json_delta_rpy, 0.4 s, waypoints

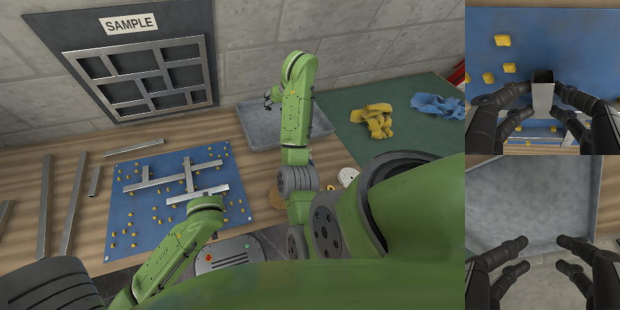R 585 -335 178, 44 -13 -89, 27 96 0, 35, tips 18 -25 146, 18 26 146, -18 25 146, -18 -25 146. L 289 18 36, 37 -1 -93, 2 100 -1, 19, tips 18 17 146, 18 -18 146, -18 -18 146, -18 17 146. Base. Camera 98 -18 672, 51 -13 -85, -25 -97 0

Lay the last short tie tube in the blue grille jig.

{"right": {"position": {"x": 0.1, "y": 0.0, "z": -0.2}, "thumb": {"thumb_x": 0.0, "thumb_y": -0.1, "thumb_z": 0.0}, "index": {"index_x": 0.0, "index_y": -0.7, "index_z": -0.1}, "middle": {"middle_x": 0.0, "middle_y": 0.4, "middle_z": -0.1}, "ring": {"ring_x": 0.0, "ring_y": -0.1, "ring_z": -0.1}}, "left": {"position": {"x": 0.9, "y": -0.2, "z": -12.4}, "rotation": {"roll": -0.1, "pitch": -0.4, "yaw": -0.1}, "grip": 0.03, "thumb": {"thumb_x": 0.0, "thumb_y": -13.0, "thumb_z": -5.0}, "index": {"index_x": 0.0, "index_y": 18.9, "index_z": -8.0}, "middle": {"middle_x": 0.0, "middle_y": 19.9, "middle_z": -8.0}, "ring": {"ring_x": 0.0, "ring_y": -20.0, "ring_z": -8.0}}, "base": {"forward": 0.1, "left": 0.2, "turn_left": 0.0}}
